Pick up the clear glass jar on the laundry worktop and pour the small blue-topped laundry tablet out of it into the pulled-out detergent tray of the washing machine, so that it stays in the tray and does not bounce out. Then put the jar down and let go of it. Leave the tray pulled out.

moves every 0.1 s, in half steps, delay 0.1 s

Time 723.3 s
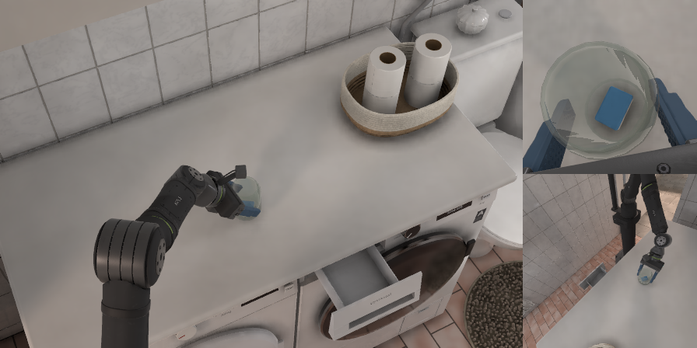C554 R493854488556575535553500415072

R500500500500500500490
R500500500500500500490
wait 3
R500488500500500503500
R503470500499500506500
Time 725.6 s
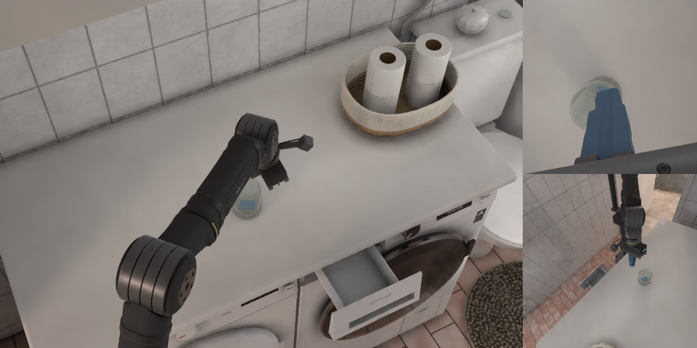C554 R507820479517595525545515412001

R457508494505498472540
R440516501506496467540
R431524507505496465540
R429530514506498467537
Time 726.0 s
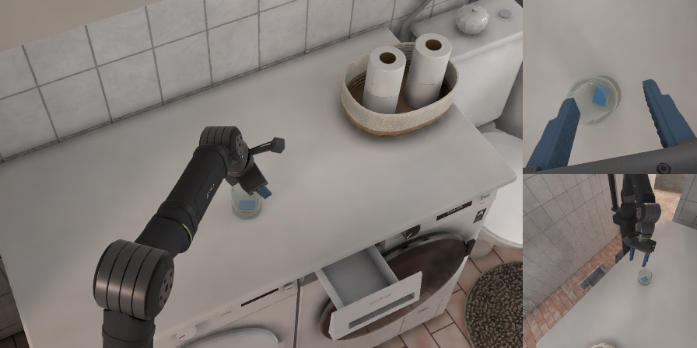C554 R498822478533590528549509414073

R431534517506498471500
R447528515503498480500
R462518512501498487500
R485508506
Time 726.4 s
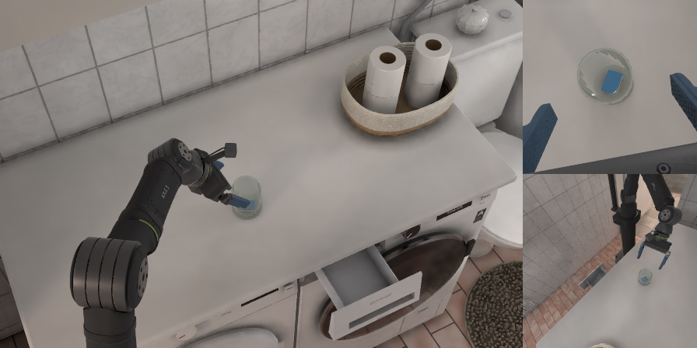C554 R484828481550580532552501415110

R494504502500500497500
hold
hold
R503516500502500499500
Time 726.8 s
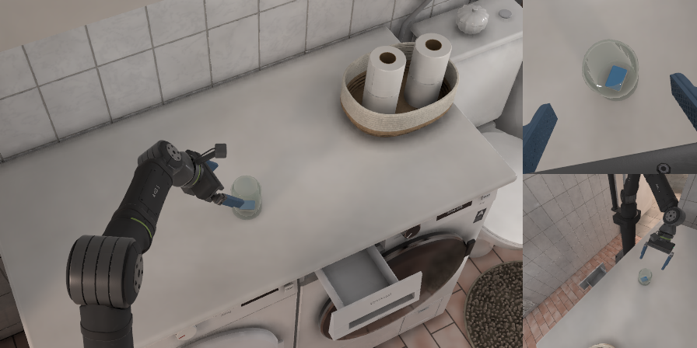C554 R482829482553579532552500415110

R505536504502500496500
R516558508504500492500
R525570514507500490500
R533572518506500491500
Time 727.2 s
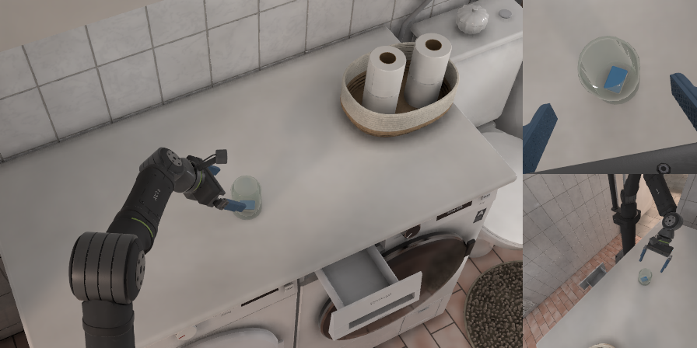C554 R483836482555576534552500415110

R534568520
R533554518
R526542516500498500460
R518528512500500500460
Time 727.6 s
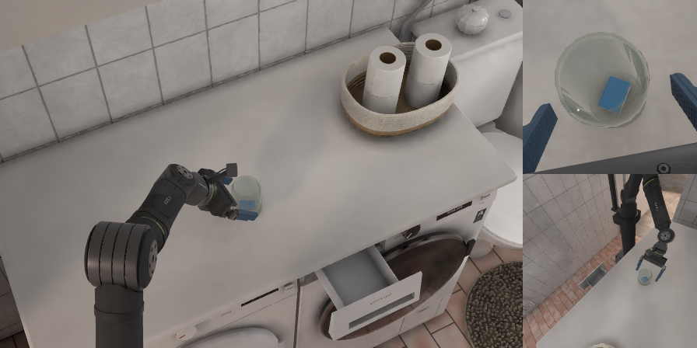C554 R490850487558573535552500415110

R513516508500500500460
R507508503
R503502500500500500460
R500500500500500500460
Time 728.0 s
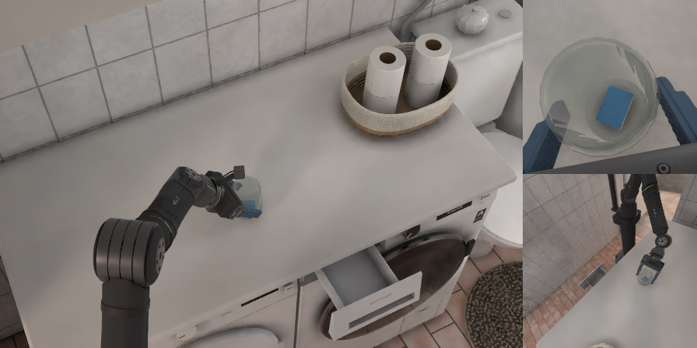C554 R493855488558573535552500415072

R500500500500500500490
R500500500500500500490
R500500500500500500490
hold
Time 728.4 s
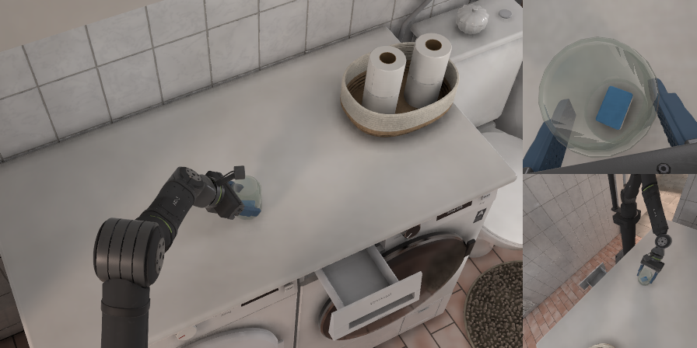C554 R493855488558573535552500415071

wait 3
R500486500501500502500
R502470496499502506500
R506446488498504514500
R512426479498504521500
R520412469497504527500
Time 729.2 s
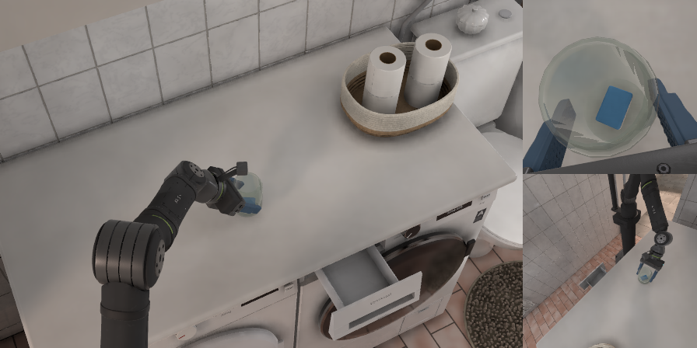C554 R494849487555576534551502414071

R525412460493506532500
R531418454490506534500
R536428447488506535500
R543442443487506536500
